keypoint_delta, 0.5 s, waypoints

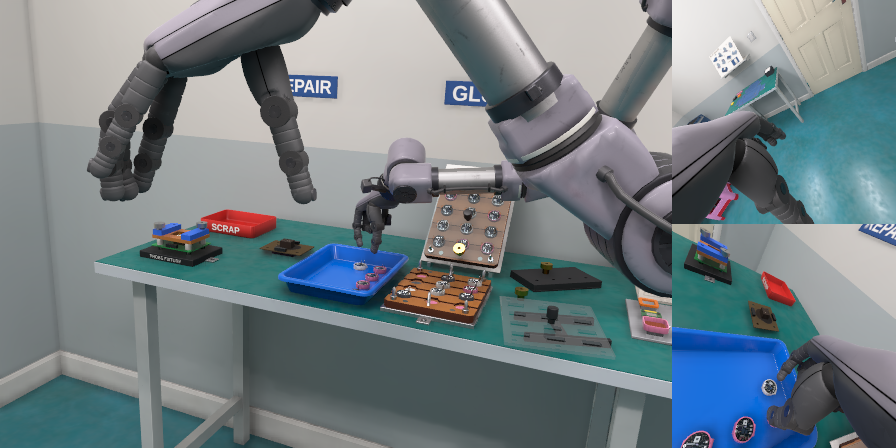R 83 350 1186, 0 100 -1, -43 1 90, 21, tips 15 21 124, 23 71 126, 5 43 74, -11 40 66, -27 38 59. L -79 73 384, 0 100 0, 100 0 -7, 96, tips 15 12 123, 26 -105 124, 5 -106 125, -16 -106 122, -40 -102 103. Base. Camera 421, 1 25 97, 100 -4 0

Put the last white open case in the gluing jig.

R489519528496501507504500501t500500500i500500500m500500500r500500500l500500500 L500500500 B500500500
